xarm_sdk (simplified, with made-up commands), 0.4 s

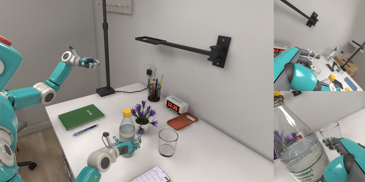R 456 -98 848, 58 79 -20, 81 -59 1, 63, tips 10 -19 75, 14 80 76, 3 81 76, -8 82 74, -19 79 60. L 429 154 1084, -21 -98 0, -98 21 0, 37, tips 10 1 82, 10 -63 83, 4 -29 49, -7 -26 44, -14 -26 39. Camera 165 -572 1334, 51 73 -45, 83 -56 2
right.set_servo_cartesian([456.4, -98.1, 847.6, 178.1, -78.2, 55.9])
right.set_gripper_position(850)
right.move_thumb(9.9, -19.2, 74.8)
right.move_index(14.1, 79.7, 76.4)
right.move_middle(2.5, 80.8, 76.2)
right.move_ring(-8.3, 81.5, 73.9)
right.move_little(-19.3, 78.7, 59.6)
left.set_servo_cartesian([428.8, 153.7, 1084.2, -61.6, -89.8, 139.2])
left.set_gripper_position(496)
left.move_thumb(9.9, 1.0, 82.0)
left.move_index(10.1, -62.9, 82.5)
left.move_middle(3.7, -28.9, 48.7)
left.move_ring(-6.7, -26.2, 44.0)
left.move_little(-14.2, -26.2, 39.1)

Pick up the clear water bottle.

right.set_servo_cartesian([465.7, -85.3, 844.2, 178.1, -78.1, 55.9])
right.move_thumb(9.9, -19.4, 74.4)
right.move_index(14.0, 80.4, 75.4)
right.move_middle(2.5, 80.7, 76.3)
right.move_ring(-8.4, 81.6, 74.0)
right.move_little(-19.3, 78.7, 59.8)
left.set_servo_cartesian([428.8, 153.8, 1084.2, -70.7, -89.8, 148.2])
left.set_gripper_position(491)
left.move_thumb(10.1, 1.0, 81.8)
left.move_index(10.2, -62.9, 82.5)
left.move_middle(3.7, -28.9, 48.6)
left.move_ring(-6.7, -26.3, 44.1)
left.move_little(-14.0, -26.2, 39.1)
